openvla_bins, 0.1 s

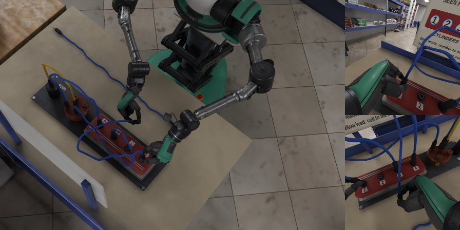R -144 21 1596, 38 75 53, -92 31 21, 3, tips 15 35 125, 15 60 127, 7 45 62, -10 44 55, -22 42 50. L -109 152 1515, -82 22 52, 1 -92 40, 3, tips 14 -35 124, 16 -61 126, 6 -45 63, -10 -44 55, -22 -42 51. Base. Camera 1559, 10 -40 -91

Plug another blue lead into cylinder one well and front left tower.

128 128 128 128 128 128 0 128 128 128 128 128 128 128 128 128 128 128 128 128 128 128 128 128 128 128 128 128 0 128 128 128 128 128 128 128 128 128 128 128 128 128 128 128 128 128 128
